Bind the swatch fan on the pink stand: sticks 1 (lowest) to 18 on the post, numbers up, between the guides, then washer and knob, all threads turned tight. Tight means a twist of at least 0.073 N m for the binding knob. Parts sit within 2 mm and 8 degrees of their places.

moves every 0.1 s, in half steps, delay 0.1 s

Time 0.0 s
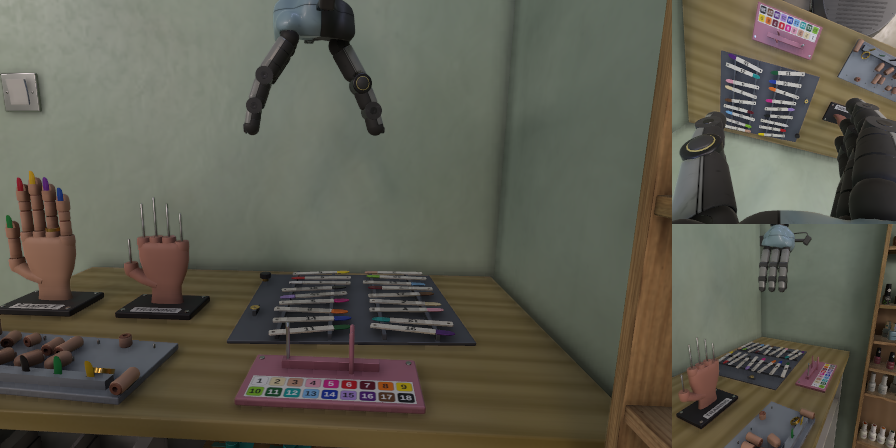C512 R488491405500600500402500483152t500408676i530590678m500590678r470590678e440366316

hold
Ri500503499r500503499
Ri500513494r500513494
Ri500520490r500520490
Ri500527483r500527483
Ri500521485r500521485
Ri500514489r500514489
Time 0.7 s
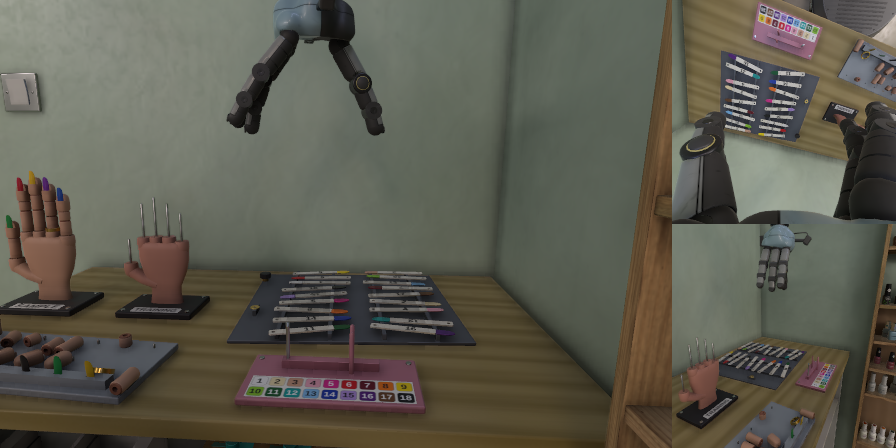C512 R488491405500600500401500483152t500407676i530618663m500590678r470618663e440366316

Ri500507494r500507494
hold
hold
B505500500
B516500500
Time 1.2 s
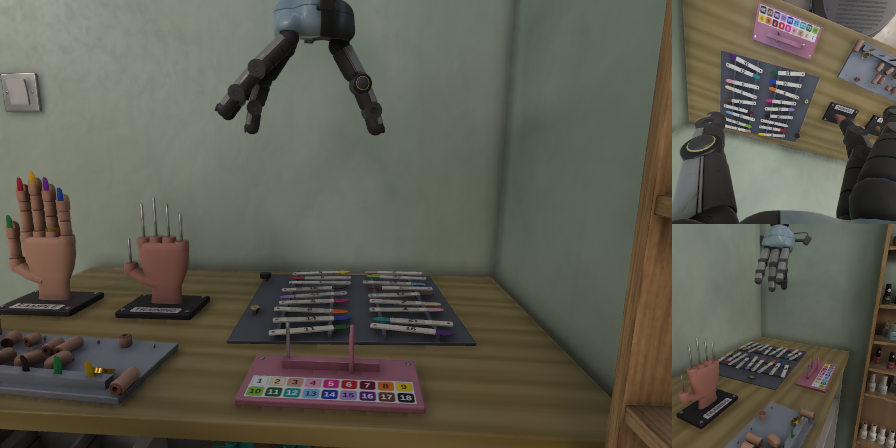C512 R488491405500600500401500483152t500407676i530625657m500590678r470625657e440366316

B526500500
B526500500
B515500500
hold
hold
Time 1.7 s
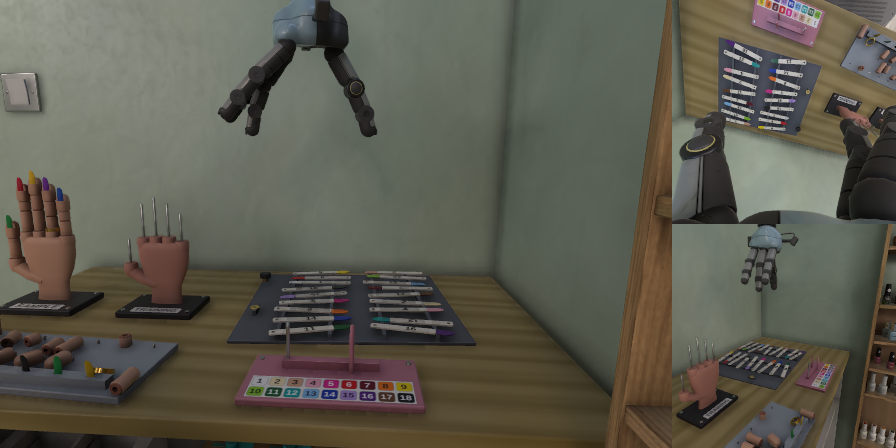C512 R486491415500600500402500483152t500407676i530625657m500590678r470625657e438366325

hold
hold
hold
hold
hold
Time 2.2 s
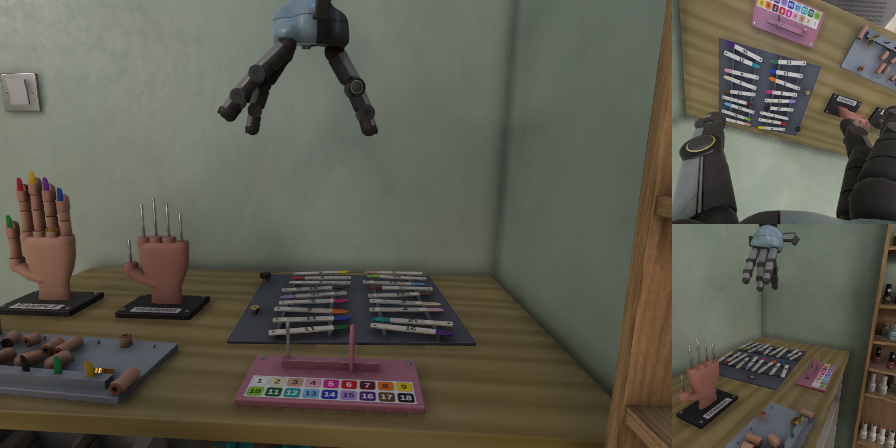C512 R487491414500600500401500483152t500407676i530625657m500590678r470625657e438366325

R500516512t500501500m500499500
R502534526t500505500m500495500
R502558546t500508500m500492500
R502572556500504500500t500510500m500491500
R504584562500522500500t500505501m500496501
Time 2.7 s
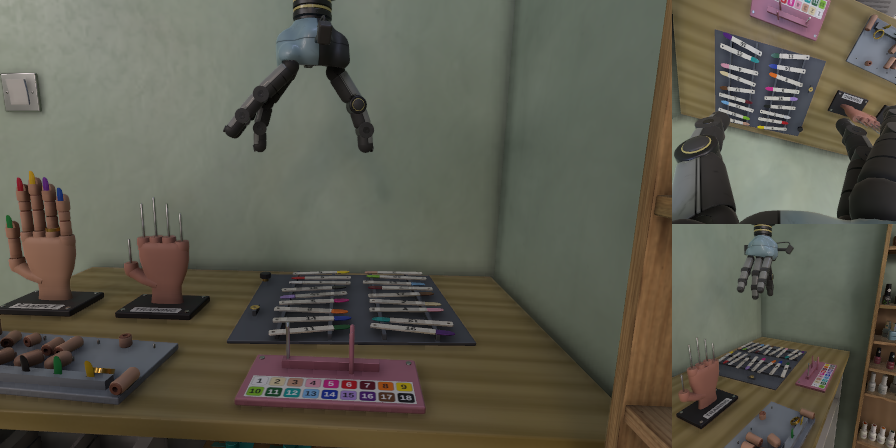C512 R487502423500600500401500484142t500416676i530625657m500582679r470625657e443372333

R504588560500544500500t500512503i500495504m500480504r500495504
R502582554500568498500t500499499i500501500m500499499r500501500
R502570544502584498500t500500498i500501499m500501498r500501499
R500558536502594498500t500499498
R502552530502596498500t500510502i500497502m500484502r500497502
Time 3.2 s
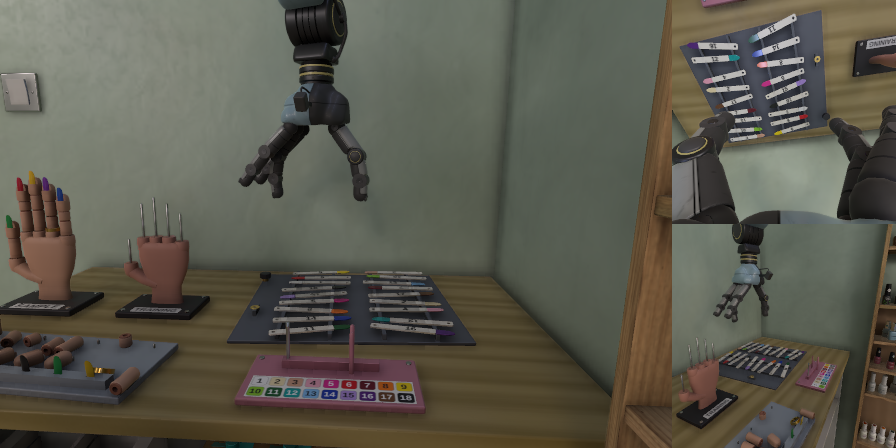C512 R488520435500600500406500535133t500419676i530624657m500576679r470624657e446383349

R502546526500598498500t500501500i500501500m500500499r500501500
R502542524500598500500m500504499
R500542522500598500500
R500540522500598498500t500498499
R500540520500600498500
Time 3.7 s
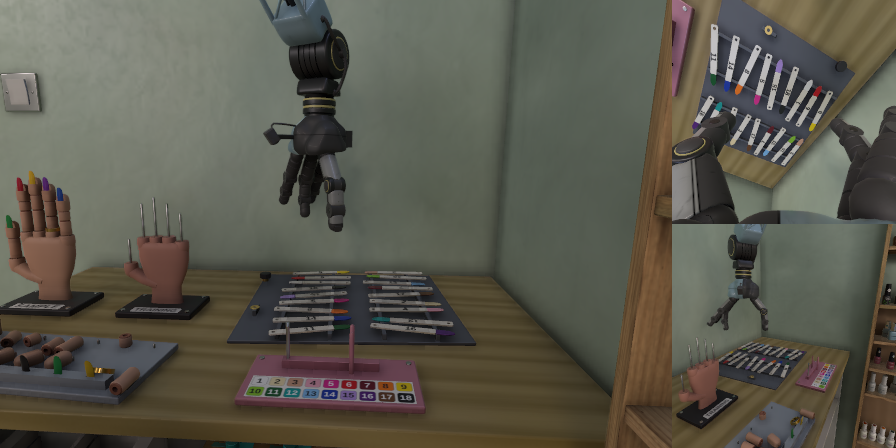C512 R488532441499600500469500595132t500421677i530625657m500576678r470625657e440391363

R502538518502602498500
R502538516502602500500
R500536516500602500500
R498538516500602498500
R500538516500602498500
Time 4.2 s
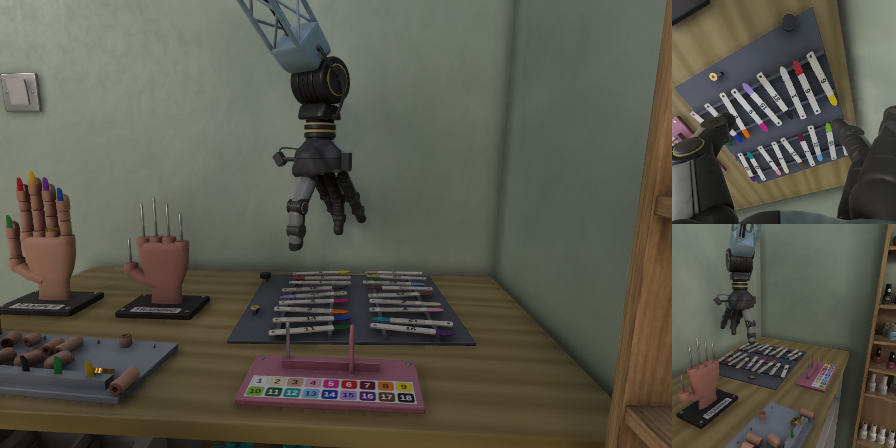C512 R489542446500600500557500582133t500421676i530625657m500577678r470625657e432399375

R500538514500600498500
R502540514500596500500
R500542516500590500500
R500544514500570498500
R500544512500544498500
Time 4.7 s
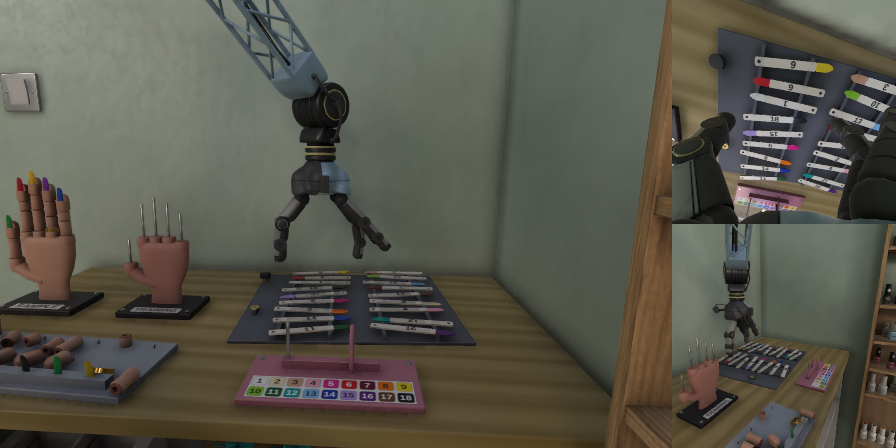C512 R489552450500600500600500510133t500421676i530625657m500577678r470625657e424410386

R500536510500520500500
R502524504
R500512500
hold
hold
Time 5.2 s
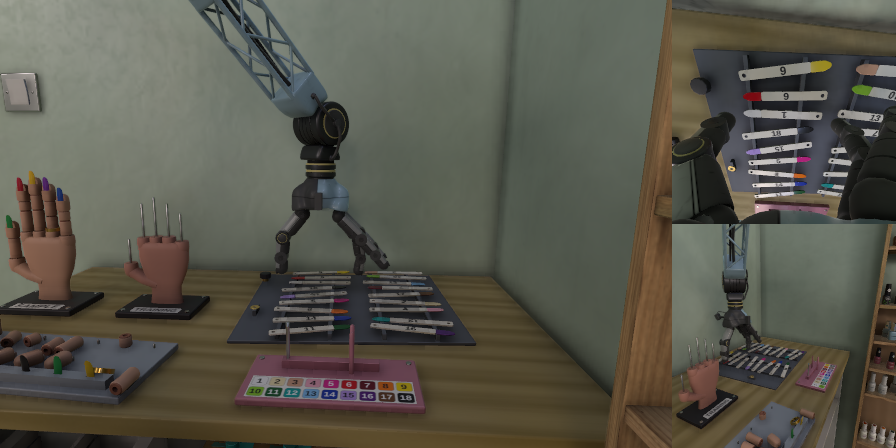C512 R489559451500600499600500496133t500421676i530625657m500577678r470625657e423417390

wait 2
R498510498500500498500
R498522496
R498530498
R500528500502500500500
R500520500
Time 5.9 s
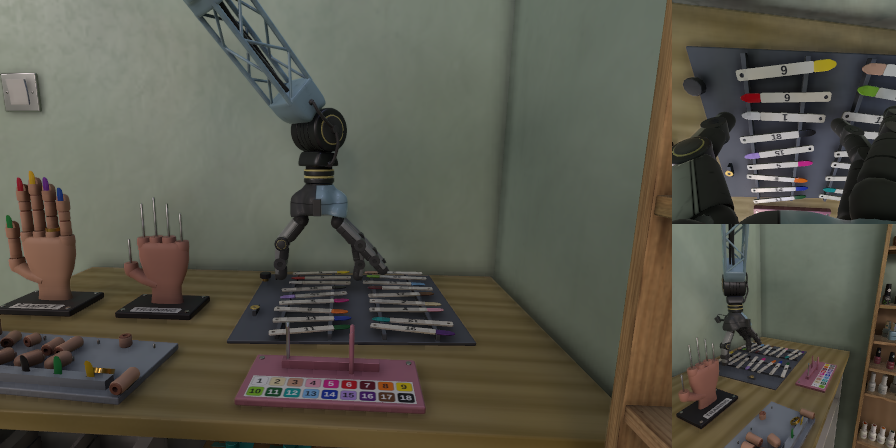C512 R489563451501600499600499497133t500421676i530625657m500577678r470625657e423419391

R498512498
hold
R500502500
hold
hold
Rt500502500i500501499m500496500r500501499
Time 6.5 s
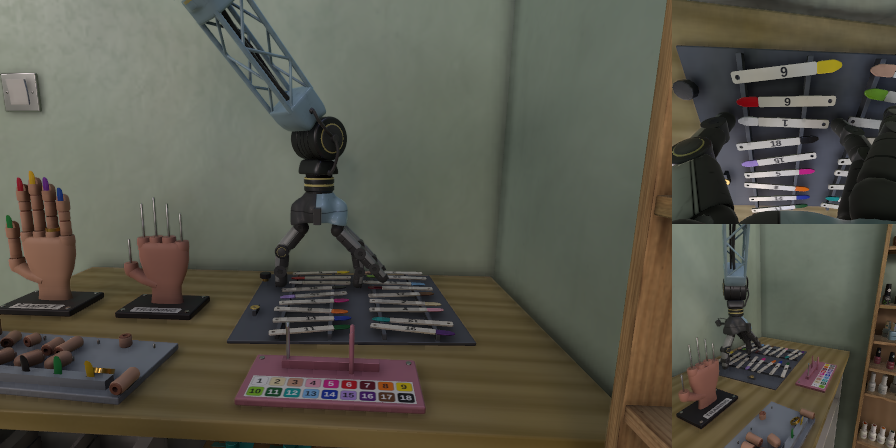C512 R489566451501600500600499496133t500421676i530625657m500577678r470625657e424420391

Rt500507502m500495501
Rm500495501
Rt500507502m500495501
Rt500507502m500495501
hold
Rt500507502
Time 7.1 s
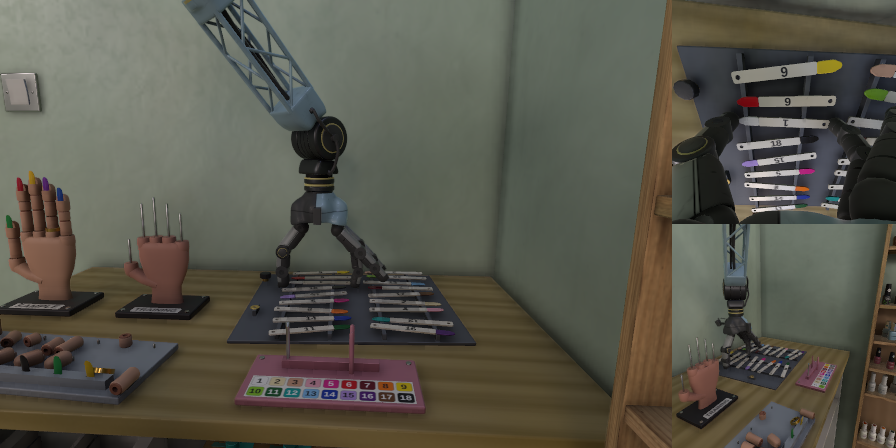C512 R489566451501600500600499497123t500426678i530626656m500572679r470626656e424420391

hold
hold
R500482492
R502462482500494498500
R504446460500468498500
R506444438500440500500
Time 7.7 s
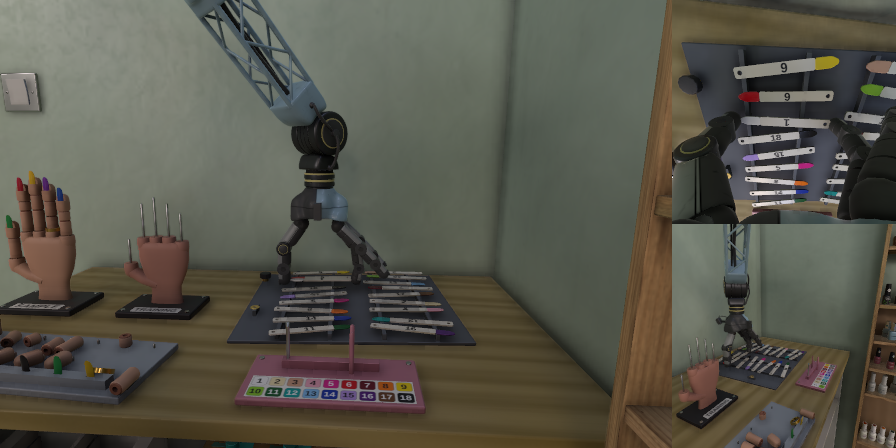C512 R489562449501600500600499498122t500428679i530626656m500573679r470626656e424417390

R508452426500420500500
R508462424500414500500
R504472424498410502500
R506476424498408502500
R508480422500406502500
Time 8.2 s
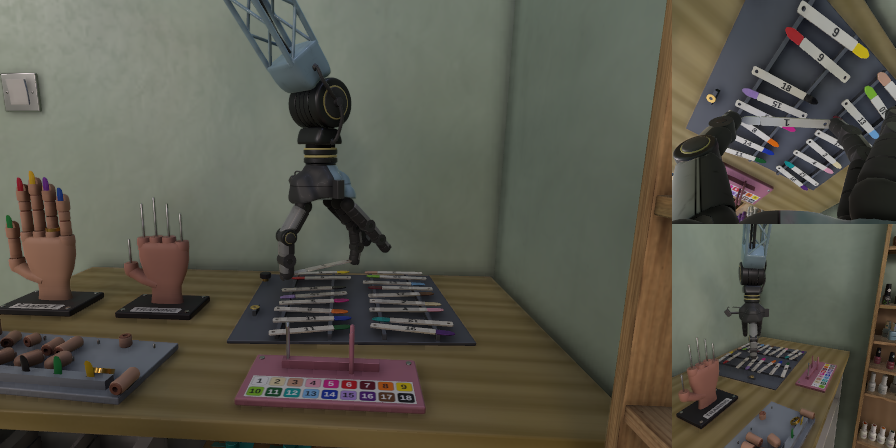C512 R490551430501600501574498568122t500428679i530626656m500573679r470626656e434396371

R508484420500404502500
R508486418500404500500
R510486418500404500500
R508488418498404502500
R508492418498404502500
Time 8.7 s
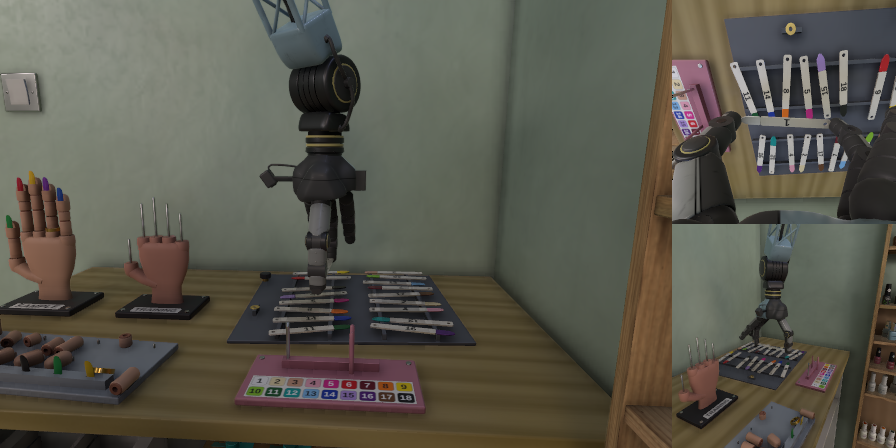C512 R492547411500600502504498600122t500428679i530626656m500573679r470626656e445387355

R508494418500402500500
R508496418500400500500
R510496416500400502500
R508502418498402502500
R508504420500406500500
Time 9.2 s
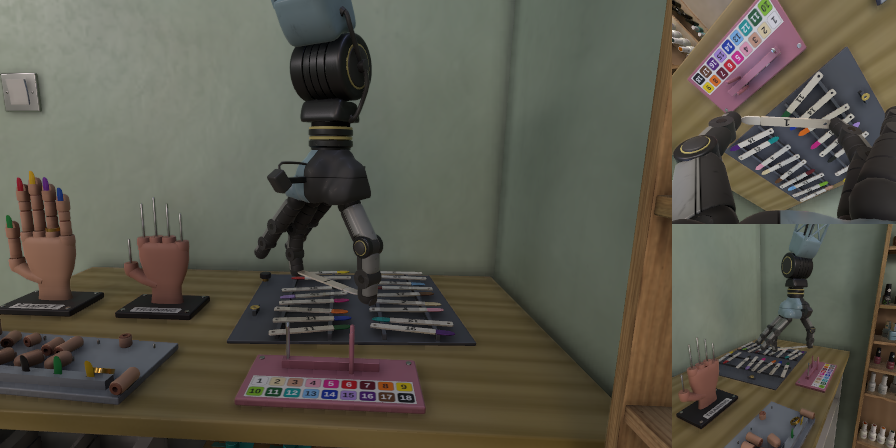C512 R494546390499600501424499566122t500428679i530626656m500573679r470626656e456381335

R506506430500422500500
R506508440500442502500
R504512458498466502500
R502512476500486500500
R500510490
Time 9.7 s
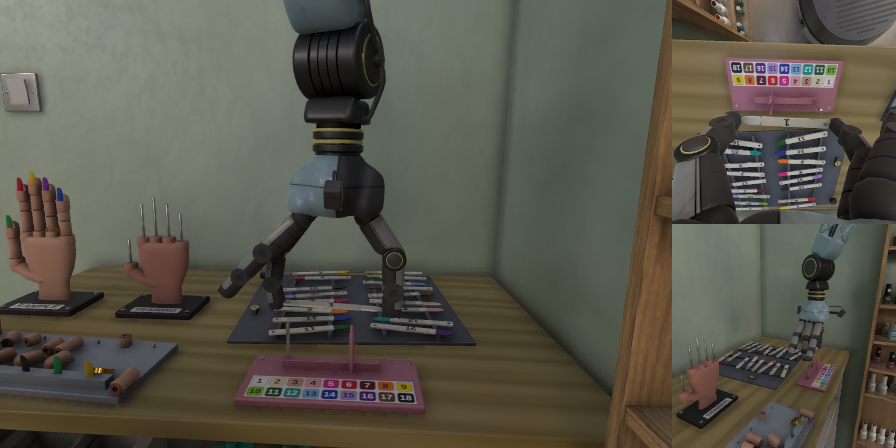C512 R496548373498600500400498509122t500428679i530626656m500573679r470626656e464380320

hold
hold
hold
hold
R498504500
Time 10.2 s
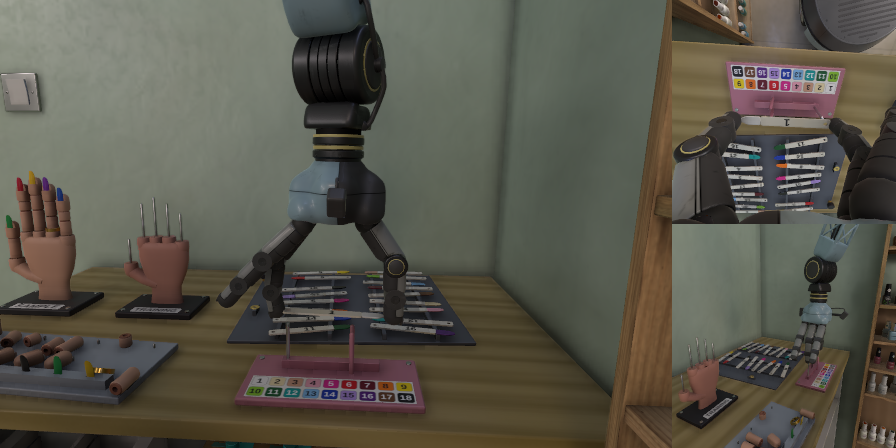C512 R496549371499600500400499508122t500428679i530626656m500573679r470626656e465380320

R498508502
R498510502
R500510502
R498510500
R498512500
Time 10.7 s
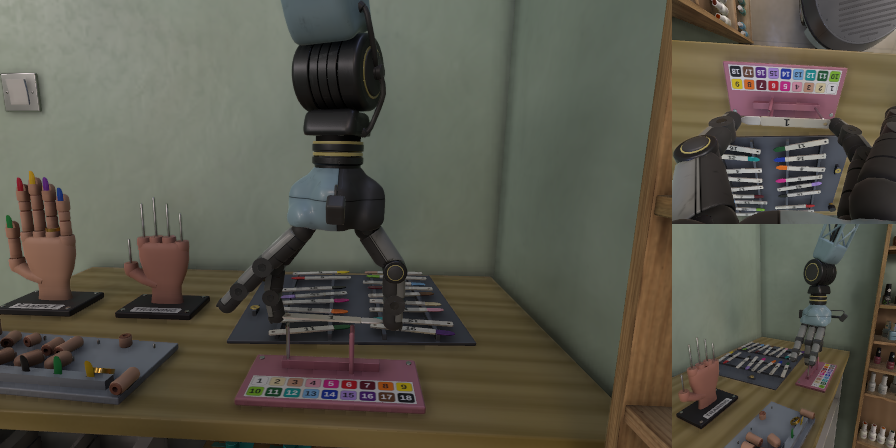C512 R495551372499600500400499508122t500428679i530626656m500573679r470626656e465382322

R500512500
R500514500
R500520500
R500528500
R500532500
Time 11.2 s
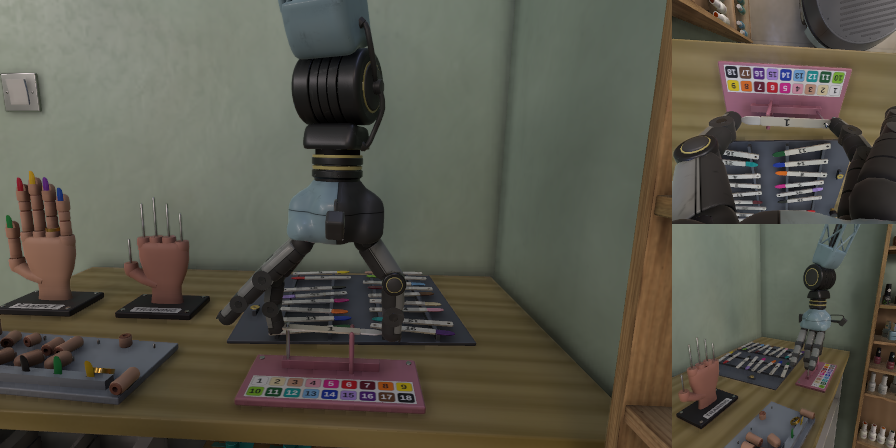C512 R495555372499600500400499508122t500428679i530626656m500573679r470626656e467384323

R500532500500502500500
R500532500
R500530500
R500522500
R500510500
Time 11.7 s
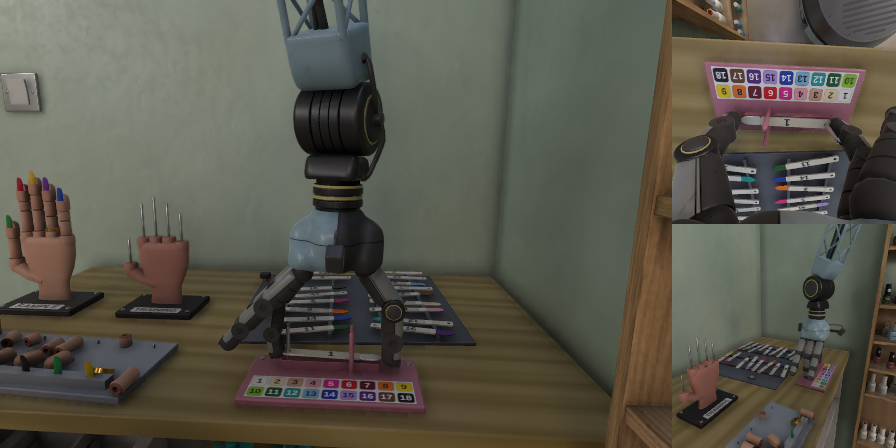C512 R495563372498600500400498509122t500428679i530626656m500574679r470626656e471389328

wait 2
Rt500502501m500497501
Rt500499500m500499500
Rm500501500
Rt500499500
Rt500499500m500501500
Rt500498500m500501500
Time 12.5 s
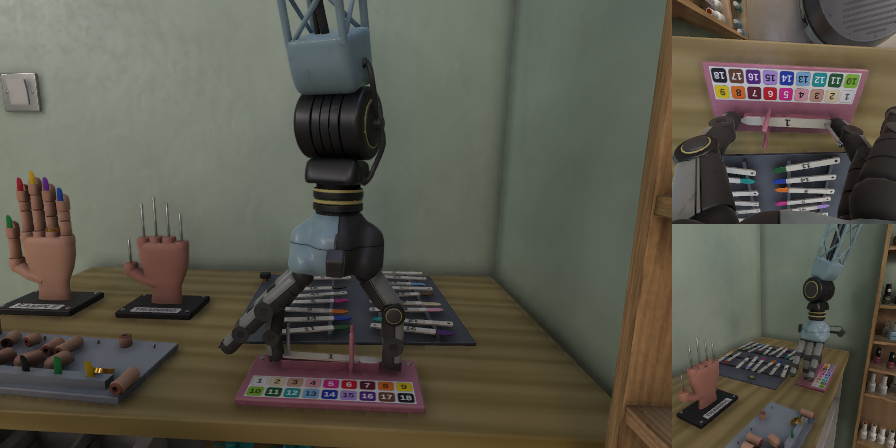C512 R495564372498600500400498509125t500427679i530626656m500575678r470626656e471390328

Rt500496500m500504500
Rm500505500
Rt500497500
Rt500496498i500499501m500501500r500499501
Rt500496498m500499500
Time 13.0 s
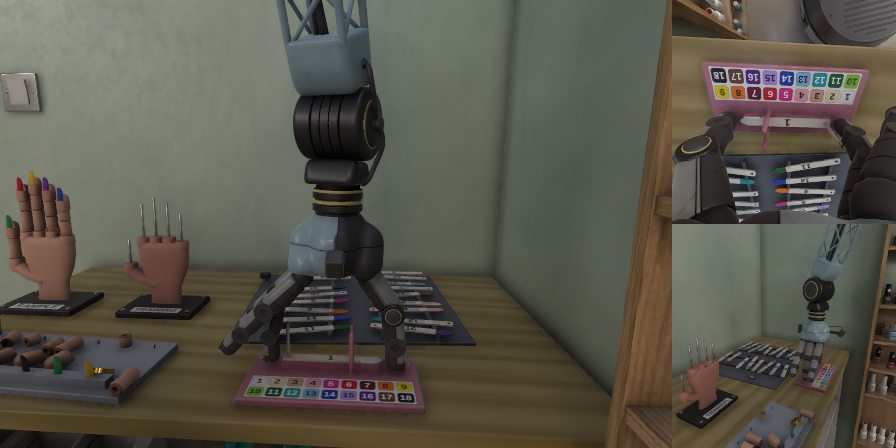C512 R495564372499600500400499508134t500423679i530626656m500581678r470626656e471390328

Rt500496498m500499500
Rt500497498
hold
hold
R504486508t500502500m500498500
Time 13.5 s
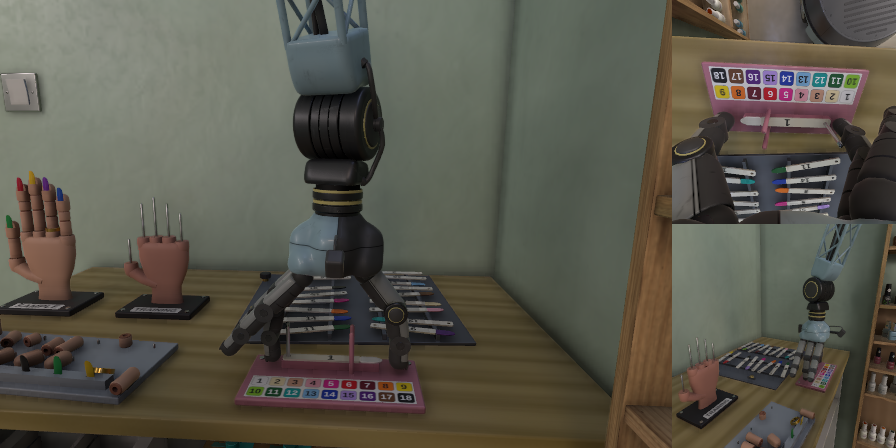C512 R495564372499600500400499508137t500419676i530625657m500580678r470625657e471390328

R512472522t500504501i500498502m500495501r500498502
R528468546t500501500i500499500m500499500r500499500
R542476566500502500500t500501500m500499500
R550484582t500503501i500497502m500495501r500497502
R554490588500504500500t500499500i500501499m500500499r500501499
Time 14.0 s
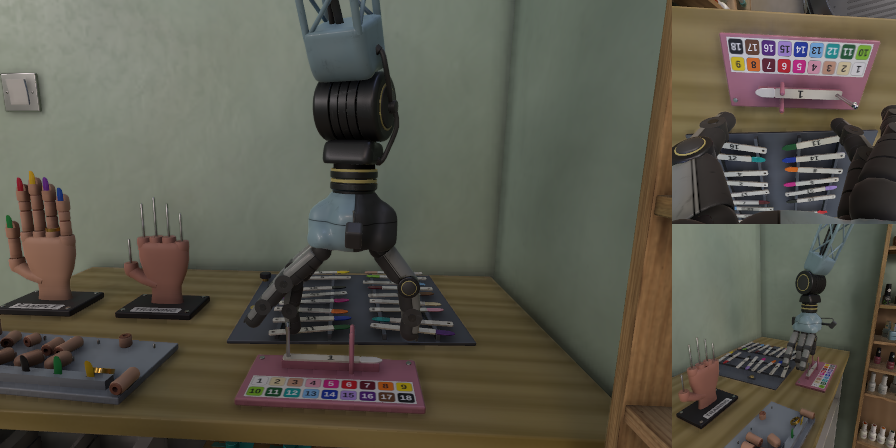C512 R502558382498600500400499509132t500421676i530623658m500577679r470623658e471390328

R556492590500504500500t500503501i500499501m500495501r500499501
R556496592500504498500t500499499i500502499m500503499r500502499
R556500592500504498500i500502499r500502499
R554502590502504498500
R552506584502504498500
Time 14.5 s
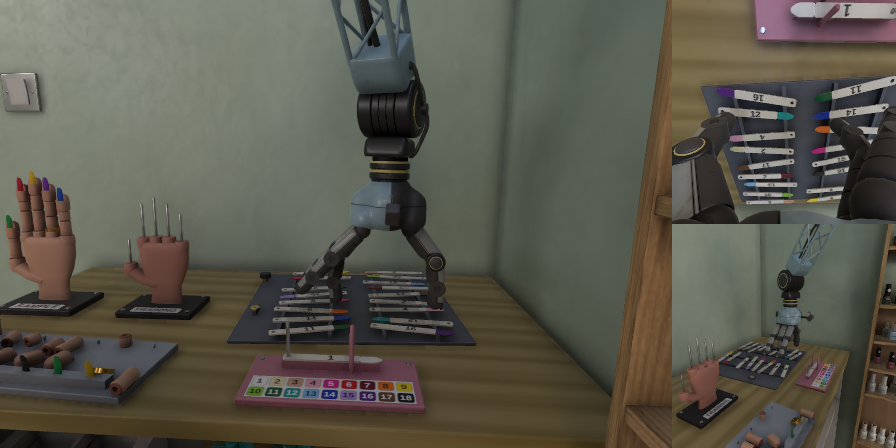C512 R518557408498600499401498513132t500421676i530625657m500577678r470625657e477405340

R548508576502504498500
R538510562
R528512548
R518512528
R510512514
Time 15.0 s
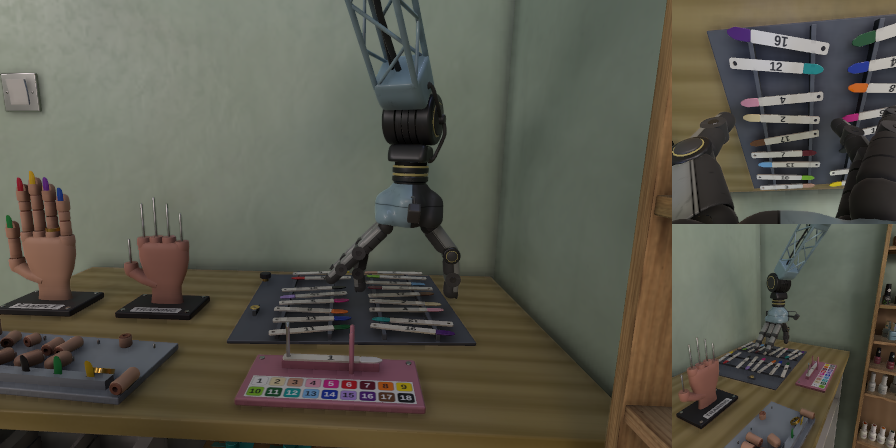C512 R527560422499600500401499515133t500421676i530625657m500577678r470625657e480415347

hold
R500502500
hold
hold
hold
R498508502
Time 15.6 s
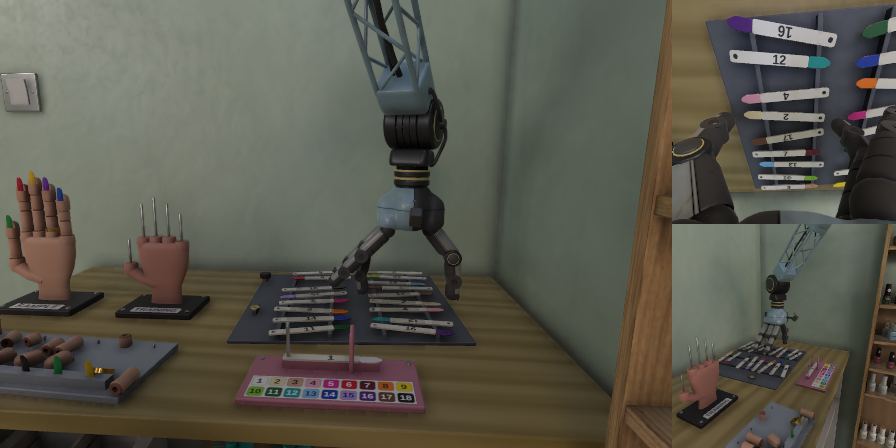C512 R528561423499600500401499515133t500421676i530625657m500577678r470625657e480417348

R498516504500502502500
R498522502
R498520500
R498514500
R500508502
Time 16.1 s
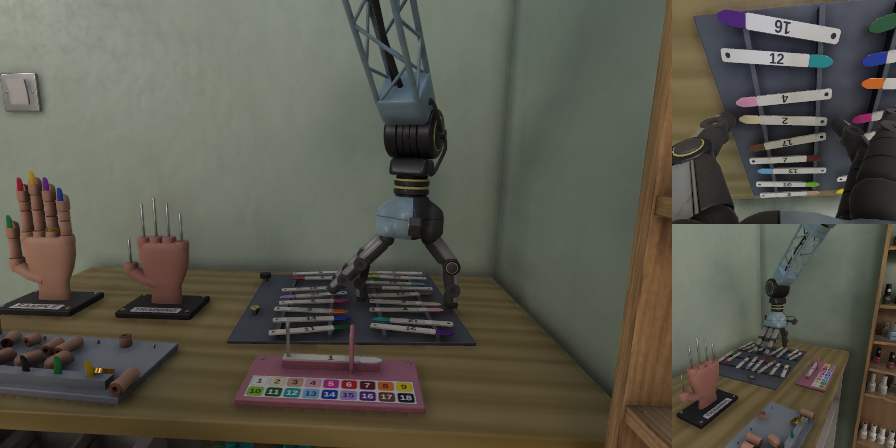C512 R527565424498600500401498516133t500421676i530625657m500577678r470625657e481420349

hold
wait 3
Rt500502501i500501499m500496501r500501499
Rt500507502m500495501
Ri500501499m500495501r500501499
Rt500507502m500495501
